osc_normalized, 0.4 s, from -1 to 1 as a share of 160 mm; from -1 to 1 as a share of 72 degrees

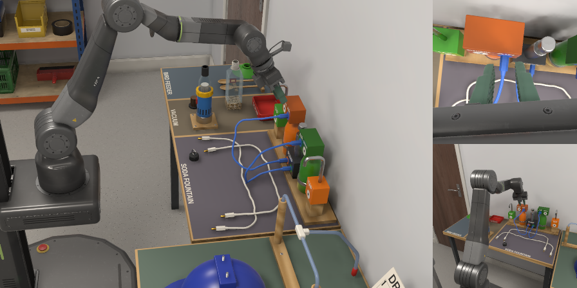R 743 4 252, 48 -2 -87, 18 -98 12, 25. Base. Camera 269 -1474 1209, 15 79 -60, 99 -16 3

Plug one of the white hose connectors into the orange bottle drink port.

[-0.272, 0.175, 0.060, -0.211, -0.053, 0.422, 0.54, 0.000, 0.000, 0.000]
